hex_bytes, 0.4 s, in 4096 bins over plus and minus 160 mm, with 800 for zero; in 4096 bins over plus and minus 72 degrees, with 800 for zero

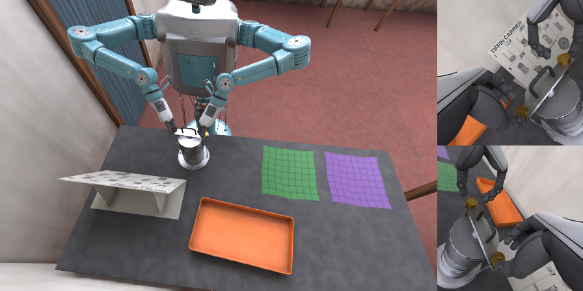R -192 708 519, 9 100 0, 39 -4 -92, 34, tips 15 22 124, 22 71 125, 4 71 125. L -47 707 500, -10 99 2, 43 3 90, 34, tips 15 -22 125, 22 -71 126, 4 -72 125. Base. Camera 965, 1 86 51, 100 -2 0

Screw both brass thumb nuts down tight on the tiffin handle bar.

8097F38028027F6485A588008008008008008008008008007F17F27FF8037F847DA4C800800800800800800800800800800800800
